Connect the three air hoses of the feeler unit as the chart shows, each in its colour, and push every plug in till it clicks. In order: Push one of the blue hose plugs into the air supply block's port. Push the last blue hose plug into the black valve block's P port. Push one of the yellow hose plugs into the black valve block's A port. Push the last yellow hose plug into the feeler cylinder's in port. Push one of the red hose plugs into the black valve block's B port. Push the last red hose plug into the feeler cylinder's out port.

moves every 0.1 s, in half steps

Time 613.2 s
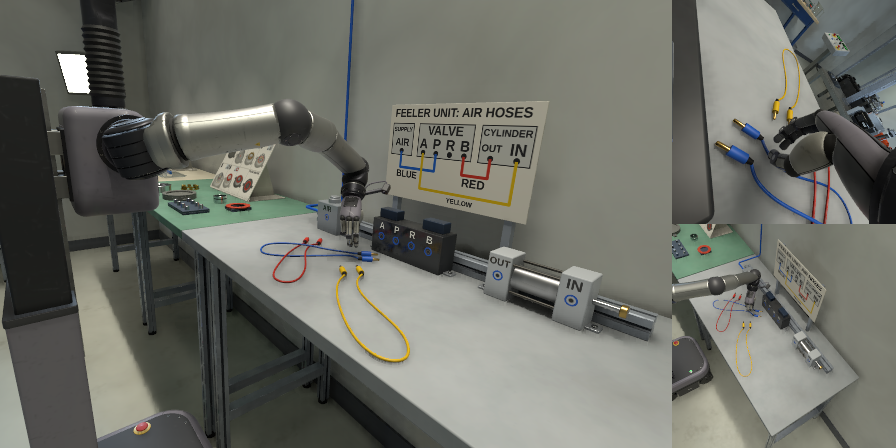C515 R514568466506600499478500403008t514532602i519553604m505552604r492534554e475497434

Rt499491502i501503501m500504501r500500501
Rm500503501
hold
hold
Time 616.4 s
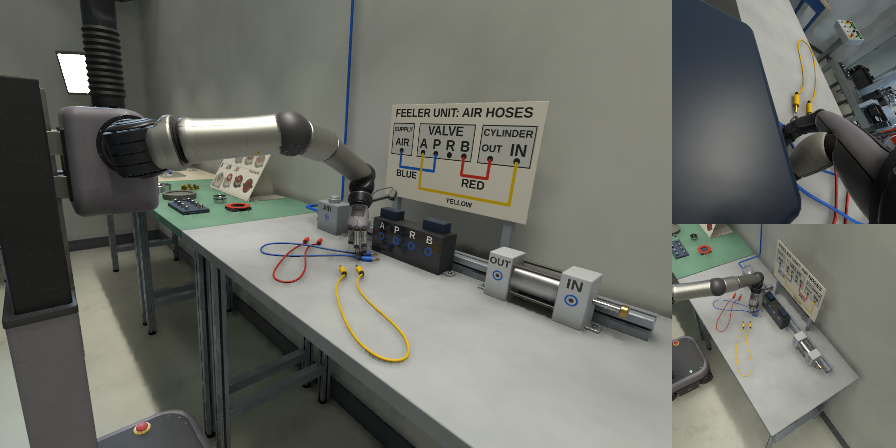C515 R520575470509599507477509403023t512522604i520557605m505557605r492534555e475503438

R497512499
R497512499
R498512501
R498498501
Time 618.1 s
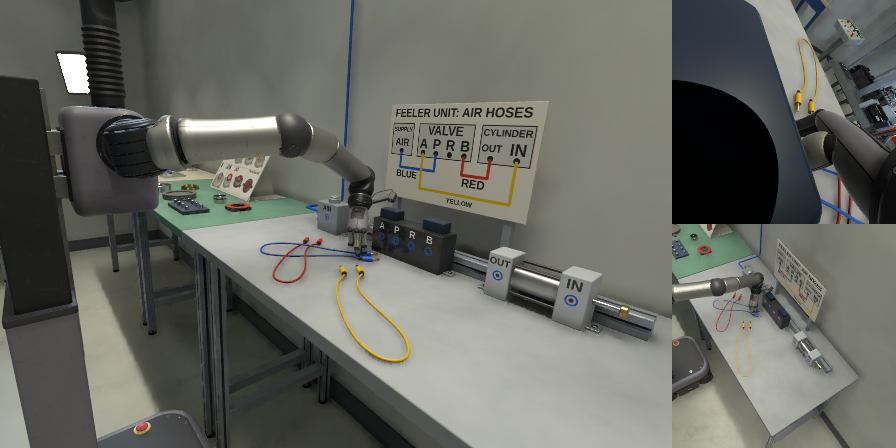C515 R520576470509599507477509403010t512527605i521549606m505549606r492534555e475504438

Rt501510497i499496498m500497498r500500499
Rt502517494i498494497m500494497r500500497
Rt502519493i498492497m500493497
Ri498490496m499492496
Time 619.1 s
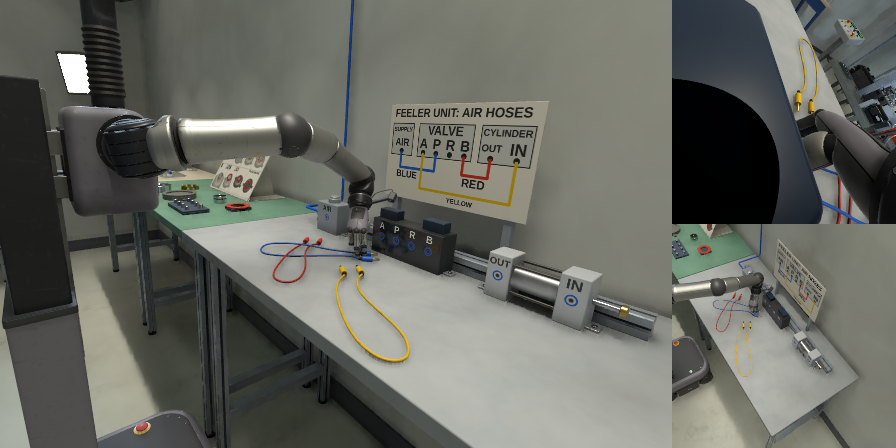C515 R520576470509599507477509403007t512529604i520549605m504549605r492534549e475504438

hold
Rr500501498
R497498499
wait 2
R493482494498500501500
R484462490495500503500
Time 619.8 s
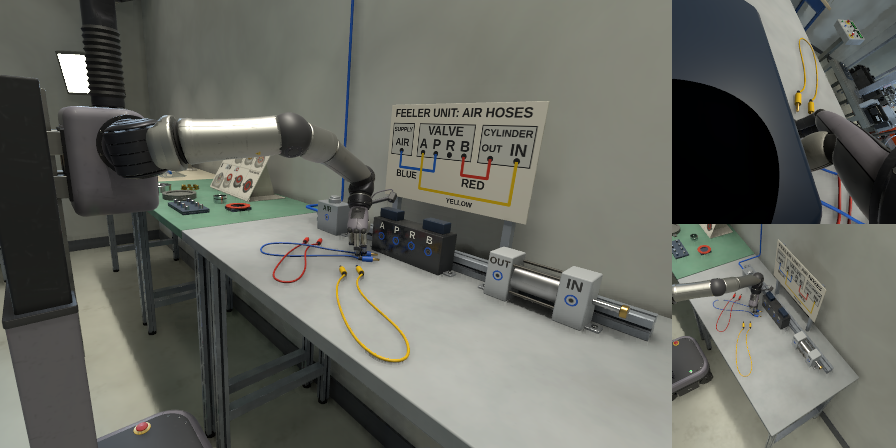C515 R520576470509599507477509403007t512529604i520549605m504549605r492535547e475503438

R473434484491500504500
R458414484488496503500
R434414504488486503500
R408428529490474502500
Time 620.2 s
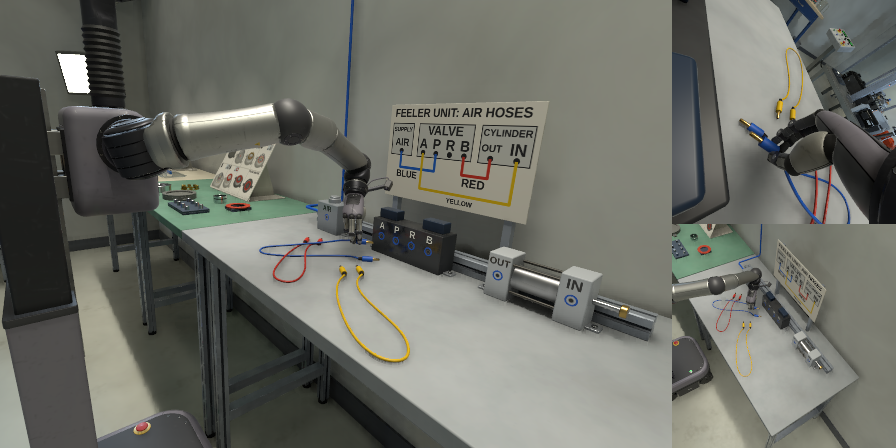C515 R515565468508600502479503402007t512529604i520549605m504549605r492535547e474496434

R386456559492460502500
R374480580496450500500
R369496593498446501500
R367504598500444500500
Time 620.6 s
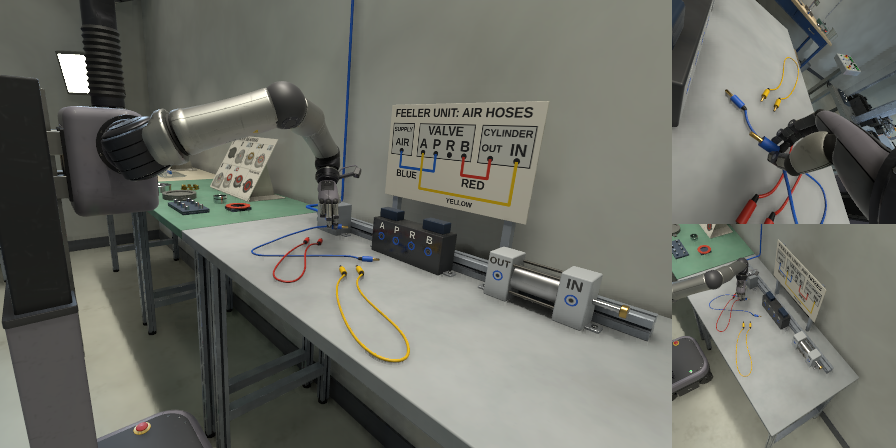C515 R497560478507600500502500400007t512529604i520549605m504549605r492535547e471489437

R366508601500442500500
R366508601500442500500
R374512600500446500500
R389516593501450502500
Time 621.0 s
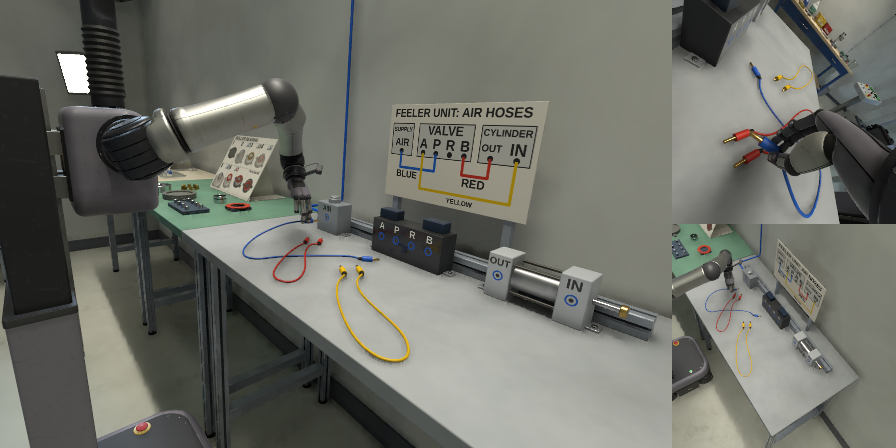C515 R478561494507600502531500405007t512529604i520549605m504549605r492535547e466487448

R426524578501462502500
R464528561501476502500
R489524538500488500500
R500514520
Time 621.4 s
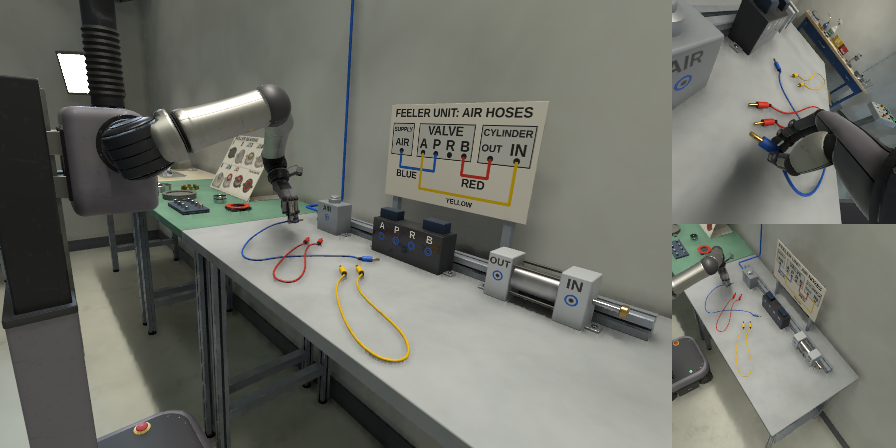C515 R469565504506600503546500411007t512529604i520549605m504549605r492535547e462489458

R499506507500498500500
hold
hold
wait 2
R514498507502498499500
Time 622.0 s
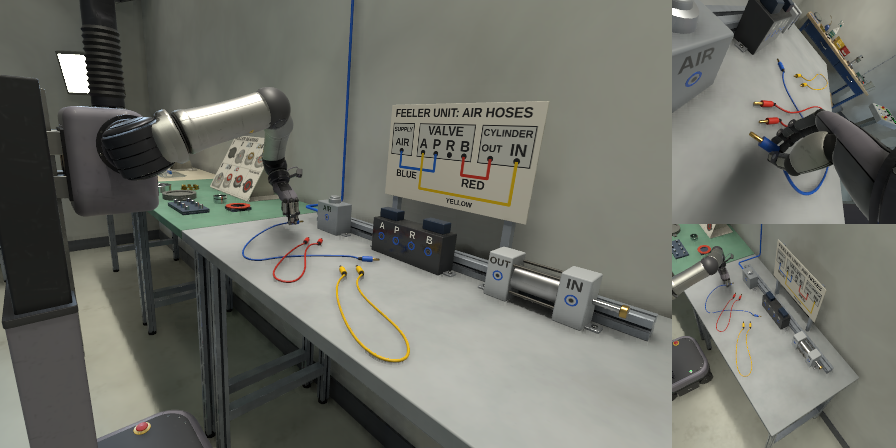C515 R469566505506600503547500412007t512529604i520549605m504549605r492535547e461490459

R532496516
R553494529503496497500
R565494536503494497500
R569494539504494494500
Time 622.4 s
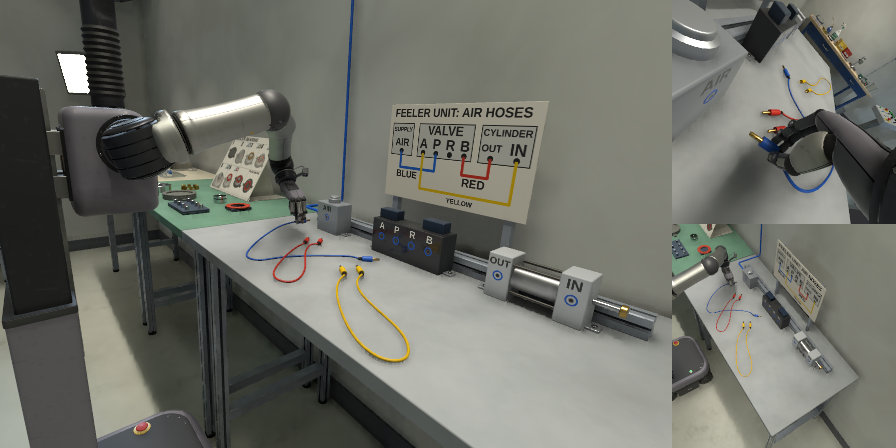C515 R476566509507600504549501413007t512529604i520549605m504549605r492535547e461491460

R565494536504494494500
R554494530
R539496524
R527496521
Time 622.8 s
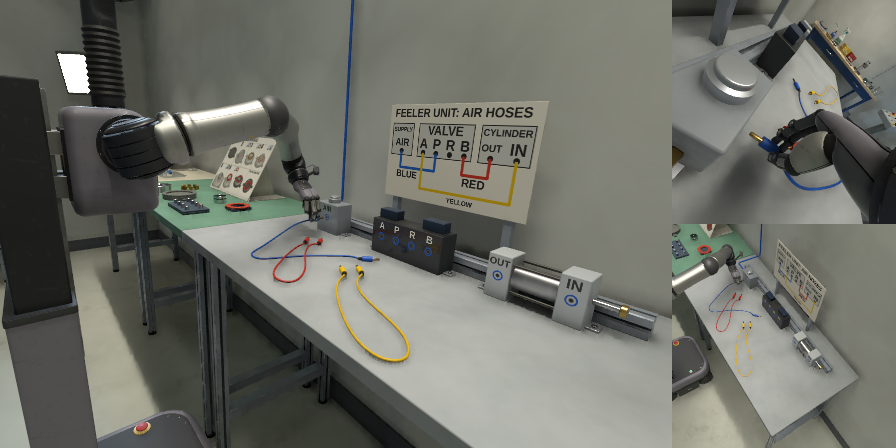C515 R485565514509599506551501414007t512529604i520549605m504549605r492535547e460494462

R521498517
R512498512
hold
hold
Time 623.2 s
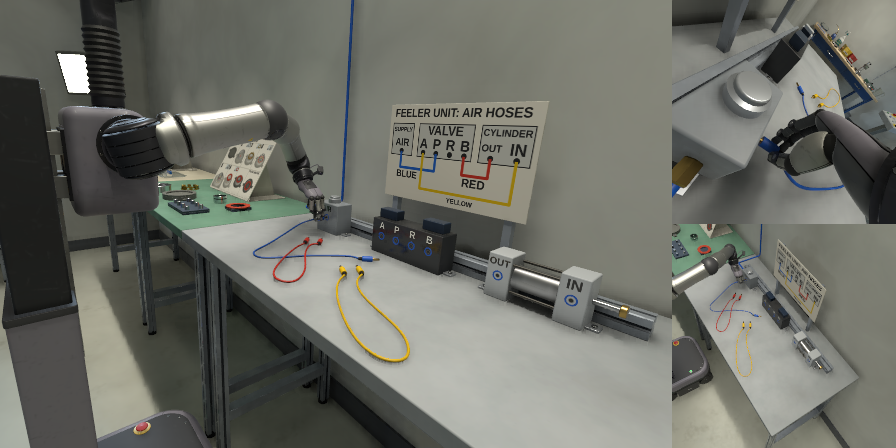C515 R488565516509599506551501414007t512529604i520549605m504549605r492535547e459496464

hold
hold
R504498505t503521491i498488495m500490495r500501500
R509498509t505532483i497482492m500484492
R513498514t506535479i496480490m499483490
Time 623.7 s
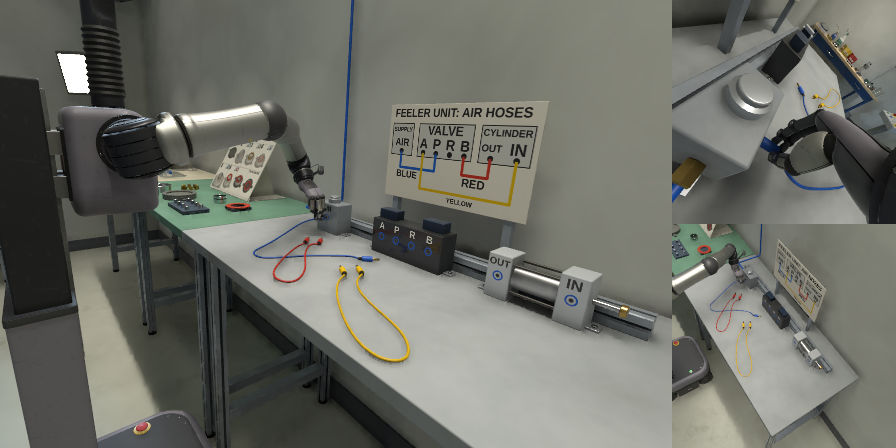C515 R488565517509599506551501414007t511530604i518549605m504548605r491536547e459497465

R516498515t507535479m500483490
R516500517
R517500518t507535479i498479490m498482490
R518498520
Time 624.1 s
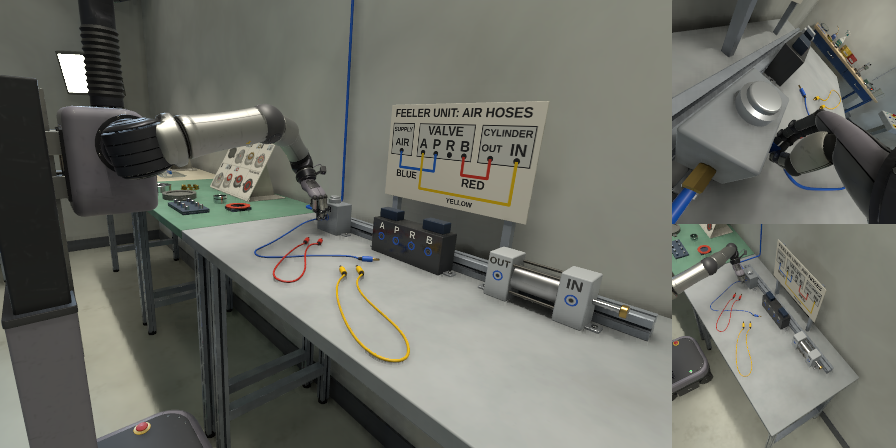C515 R490565518509599506551500414005t511531603i519549605m505548605r491536547e458499467

R521500521
hold
hold
R513500514502498499500
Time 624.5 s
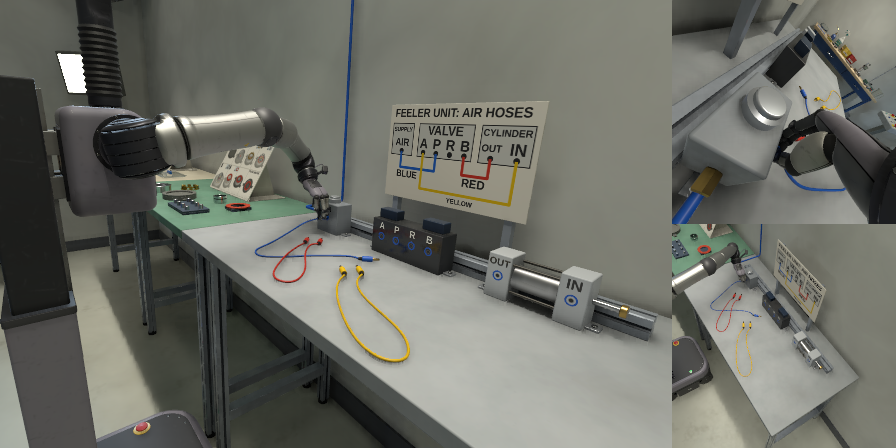C515 R491565519509599505550500414005t510531603i519549605m506549605r491536547e456501468

hold
hold
hold
R505500506t506527487i498483493m498485492
R500500500t502510497i500494498m499495498
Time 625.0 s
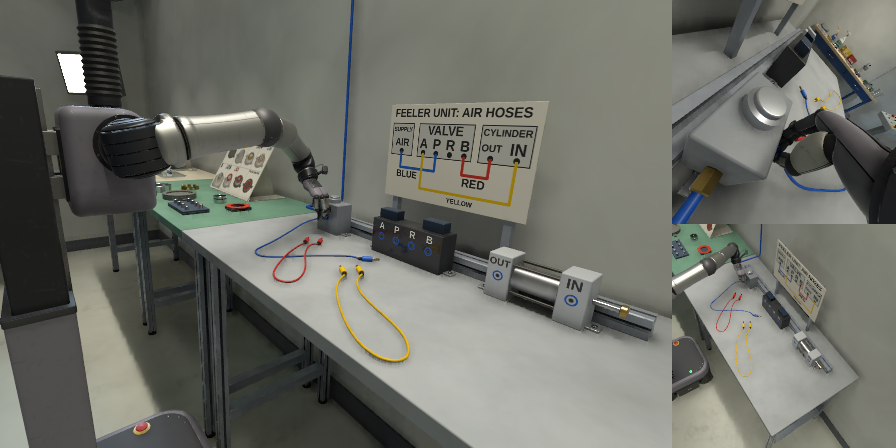C515 R491565519508600505551500414006t510531603i518549606m507549605r491536547e456501468

R497500499t500499500i500501500m500501500
R497500499t500499500i501502500m499502500
R491490495t500498500i500503500m500503500
R483478488498500501500t500497500i500504500m500504500
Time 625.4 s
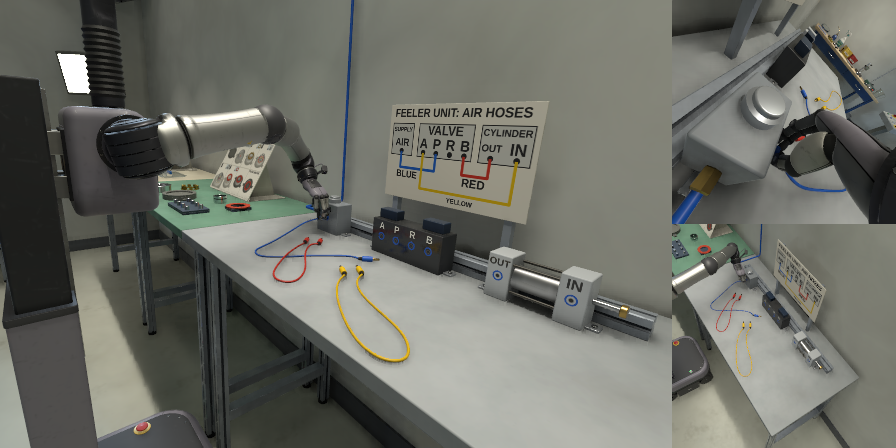C515 R491564519509599506551501414012t510528604i519552606m506552605r491536547e458499467

R470460474497500503500t501494500i500505500m500506500r500499504
R456448463495500504500t502495501i501504500m500504500
R445450453r500499504
R439458449497500503500r500499504
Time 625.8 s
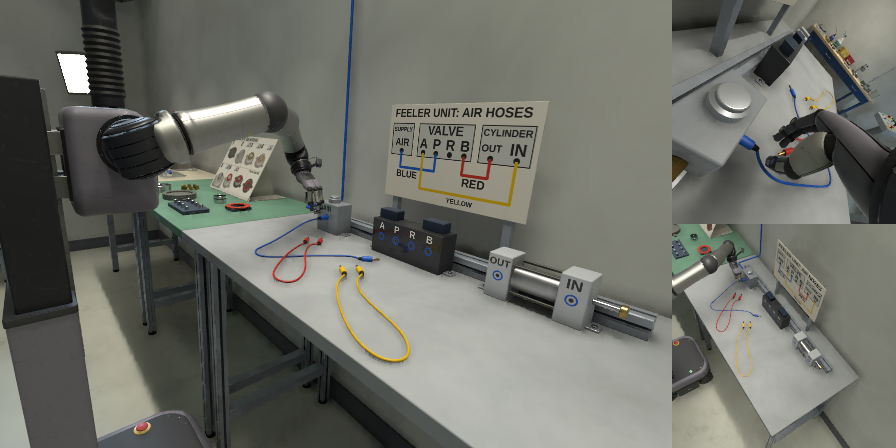C515 R485558513507600504551500414021t511523605i519557606m506556605r492535551e459492462

R442472450t501500500i501500500r500499504
R452484458t501500500
R467492471
hold
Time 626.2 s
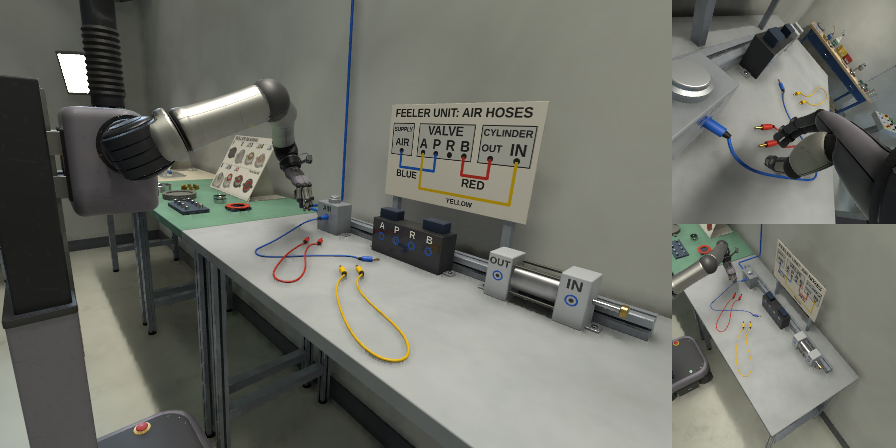C515 R478555507506600504551500414021t512523605i520557606m506556605r492534555e461486456

Rr500500501
hold
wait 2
B499498502
B496490508
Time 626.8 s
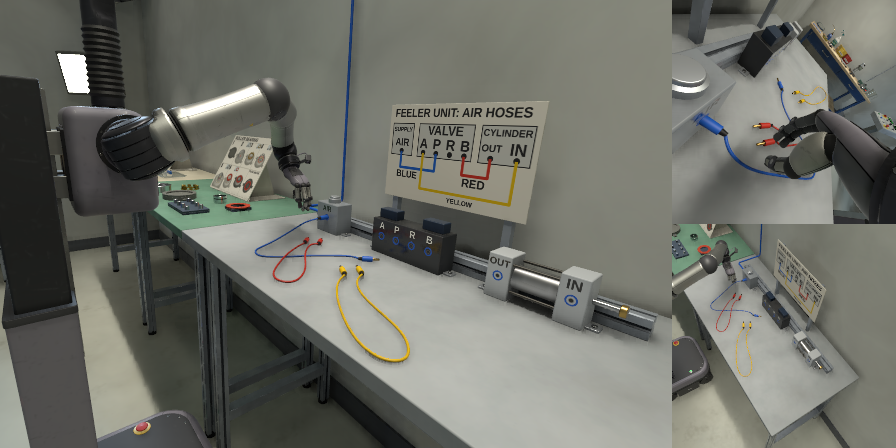C515 R477555507506600504551500414021t512523605i520557606m506556605r492534556e461486456

B493479517
B489468526
B486458533
B483449540
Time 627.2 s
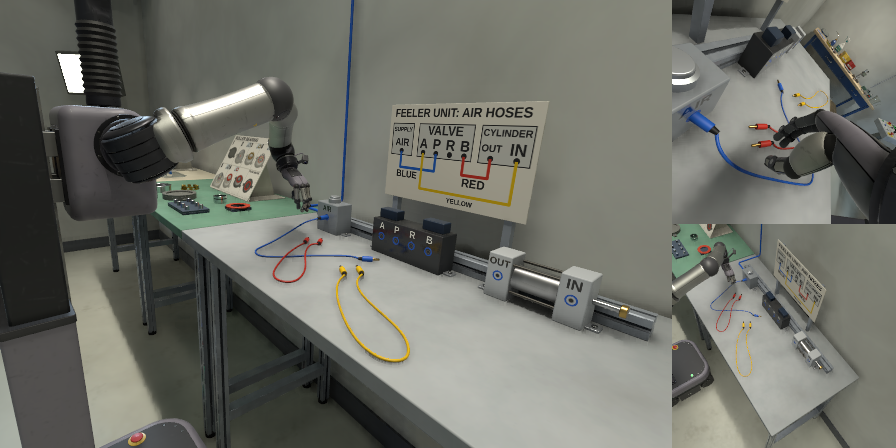C515 R477555503506600504557500418021t512523605i520557606m506556605r492534556e465486450

B481442546
B479438550
B478435553
B478433554
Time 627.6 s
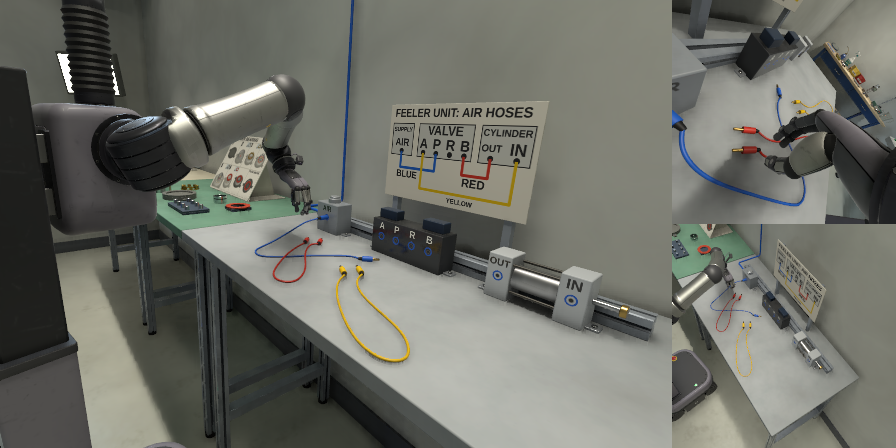C515 R477555492505600505568500426021t512523605i520557606m506556605r492534556e472486439

B479434553
B480438550
B482443545
B483450540
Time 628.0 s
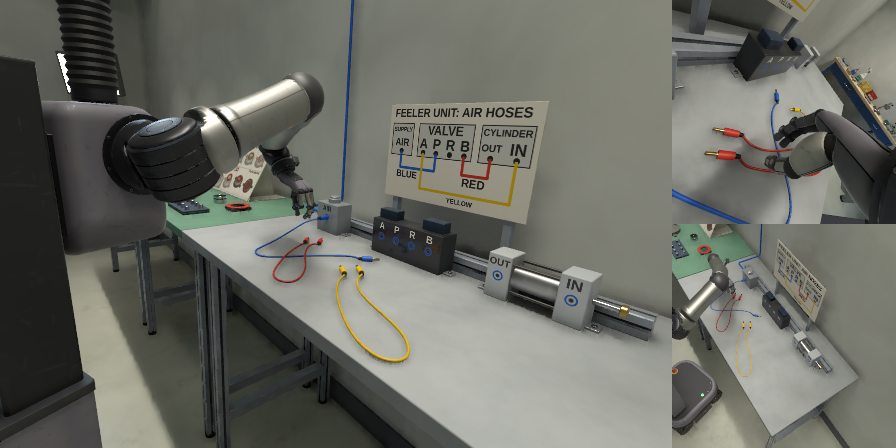C515 R479555482504600506578500437021t512523605i520557606m506556605r492534556e482486429

B486459533
B489469526
B493480517
B496491508
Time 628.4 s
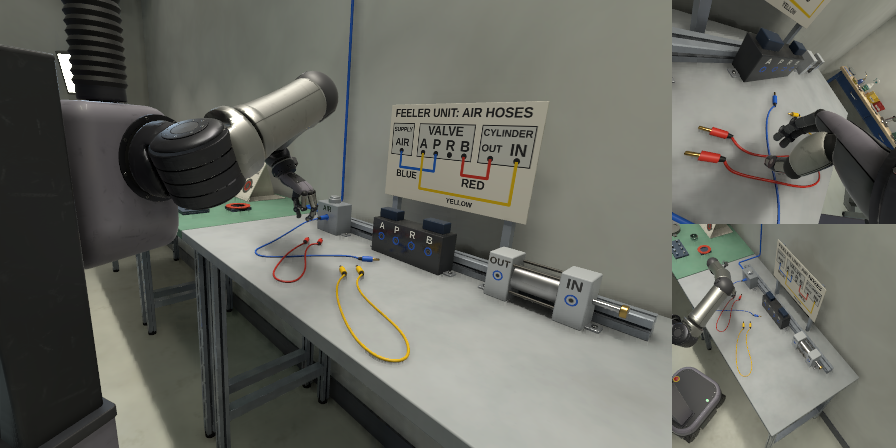C515 R481555477504600506582500443021t512523605i520557606m506556605r492534556e487486424

hold
hold
hold
hold
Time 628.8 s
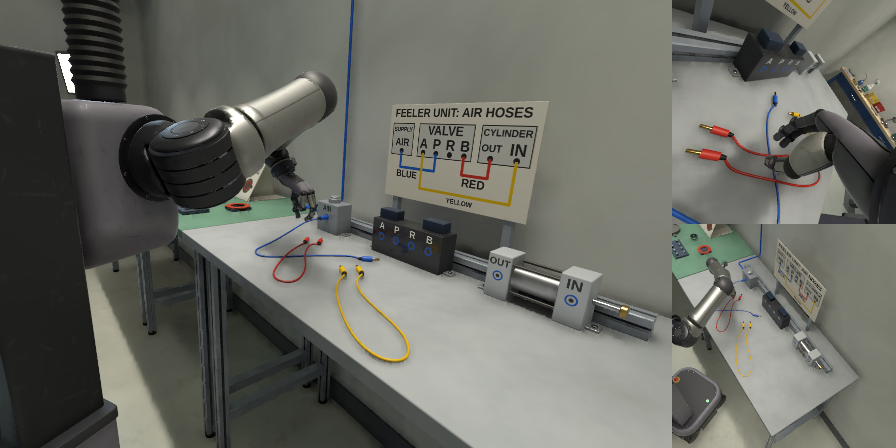C515 R480555477504600506582500443021t512523605i520557606m506556605r492534556e488486424

hold
hold
hold
R508500494500510500500
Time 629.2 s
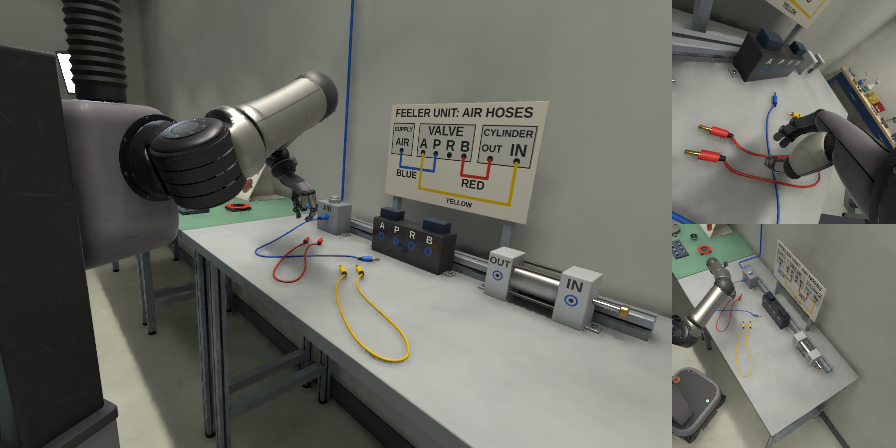C515 R480555477504600506582500443021t512523605i520557606m506556605r492534556e488486424

R522500490500520500500
R544502480500538500500
R561504474500554500500
R579506466500570500500e525506486
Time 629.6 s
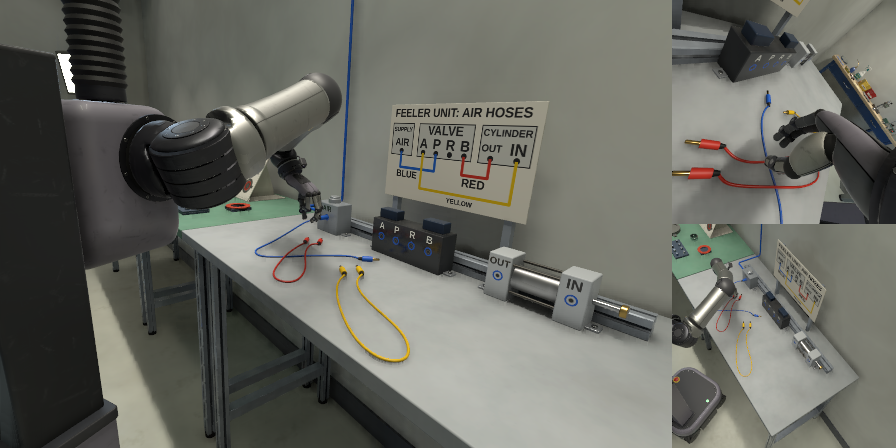C515 R485555475505600505573500431021t512523605i520557606m506556605r492534556e490487423

R592506460500582500500t500499500e528508485
R600506459499588498500
R603506457499592498500
R603510455499592498500
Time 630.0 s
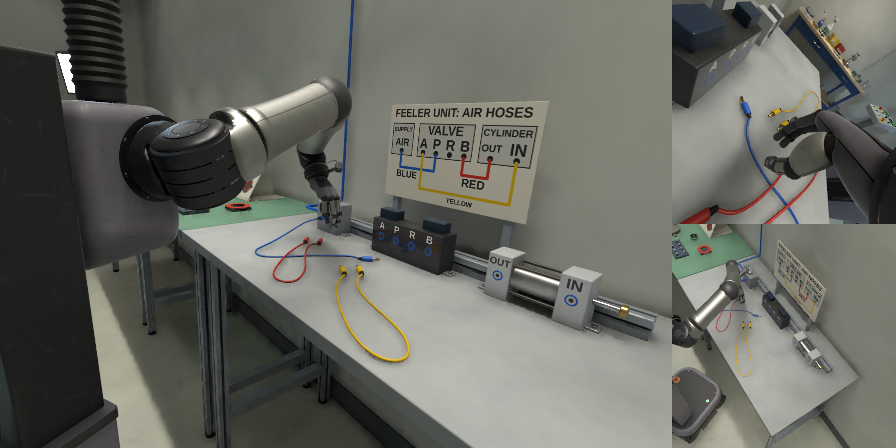C515 R500557469506600503536500407022t512522605i520557606m506556605r492534556e495489420

R603516455500590500500
R595530458500584500500
R583546464500574500500
R558554473500554500500
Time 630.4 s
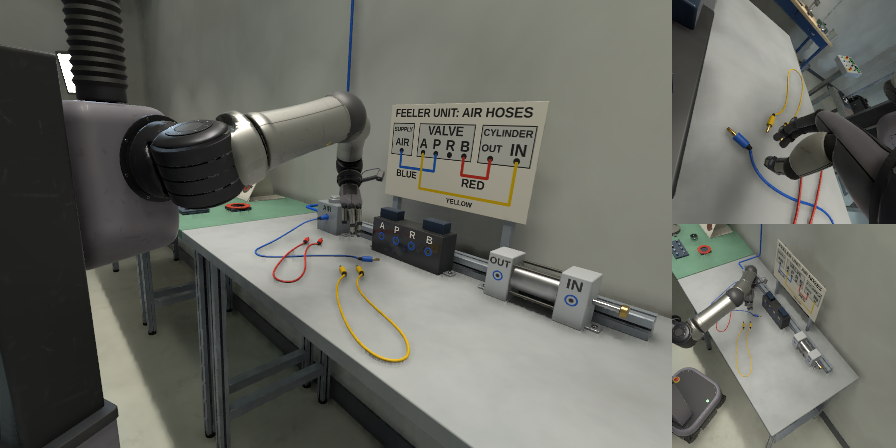C515 R515561462507600500491500400022t512522605i520557606m506556605r492534556e501495417

R535556484499534498500
R516540491
hold
hold
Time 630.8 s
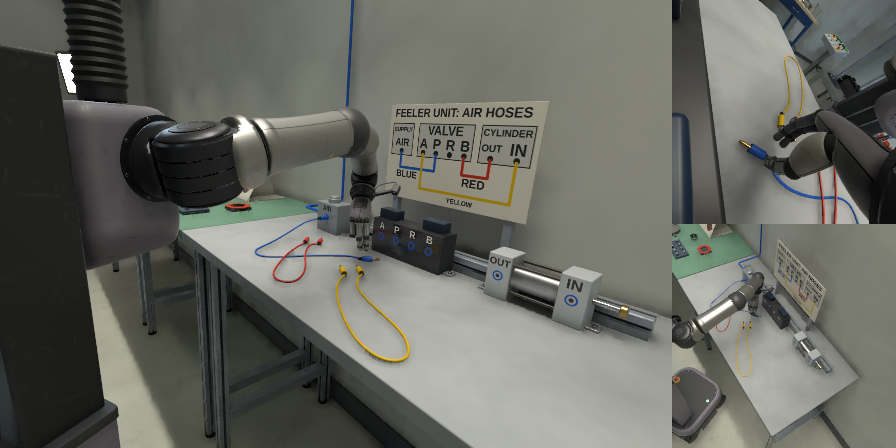C515 R520568460507600498477500403022t512522605i520557606m506556605r492534556e503501418

hold
hold
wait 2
R497500499502500499500
R497504499506500499500
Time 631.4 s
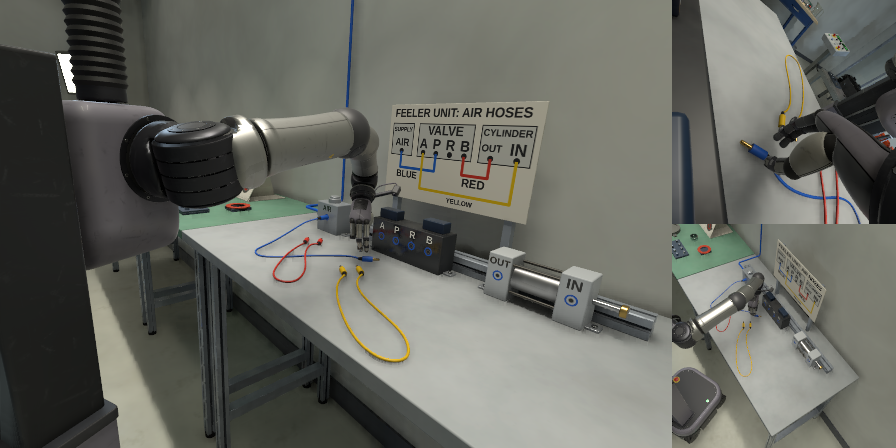C515 R520568460507600499477500403022t512522605i520557606m506556605r492534556e503501418

R497508499508500498500
R497510499510500498500
R497510499510500498500
R497510499508500498500
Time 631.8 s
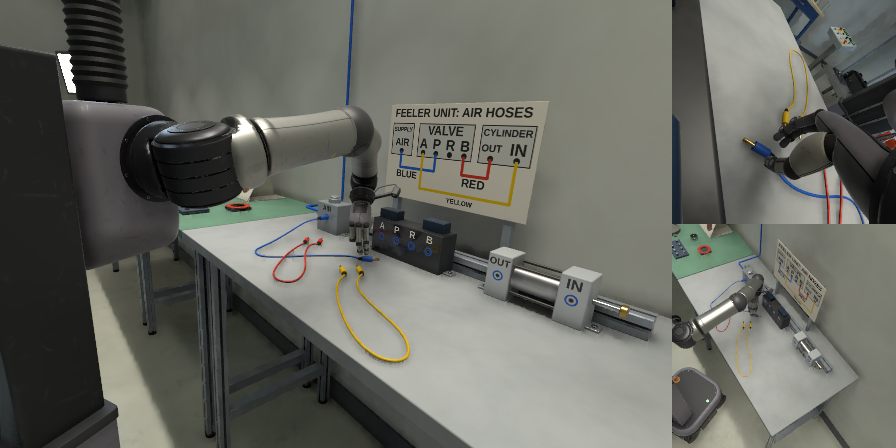C515 R520570460508600503477505403022t512522605i520557606m506556605r492534556e504500416

R497510499506500499500
R497512499506500499500
R497512499
R497512499
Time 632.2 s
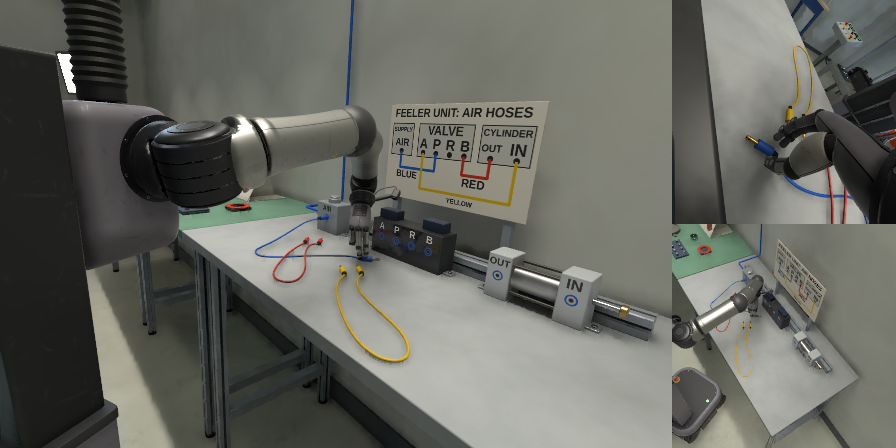C515 R520572461508599506477508403022t512522605i520557606m506556605r492534556e505500415

R497512499
R497512499
R497512499
R497512499
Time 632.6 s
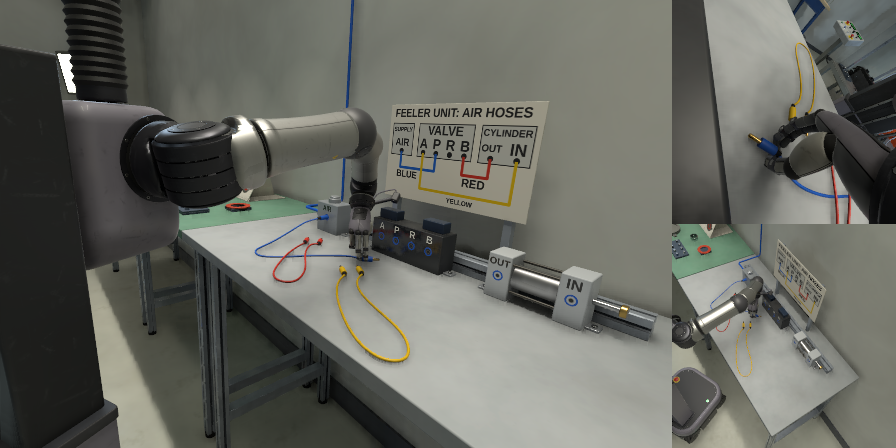C515 R520574461508599507477509403022t512522605i520557606m506556605r492534556e505501415

R497512499
R497512499
R497510499
R497510499m499501500
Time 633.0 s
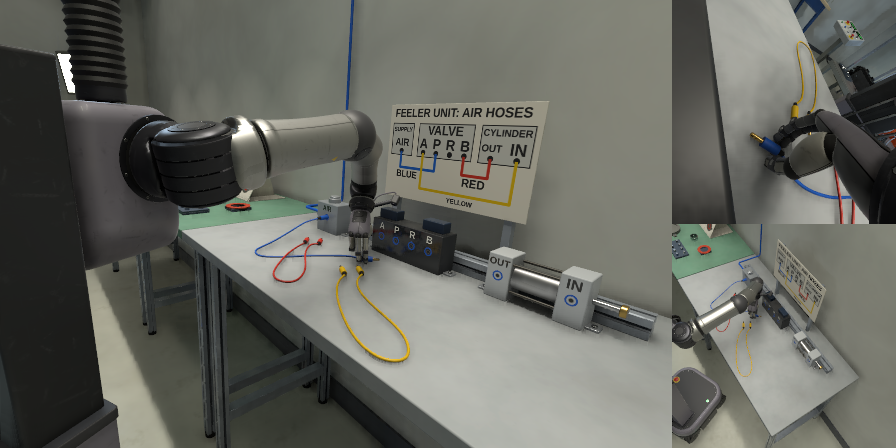C515 R520576460508599507477508403022t512522605i520556606m506556605r492534556e505502415

R498498501
Ri500501500
Rm500502501
Ri500502500
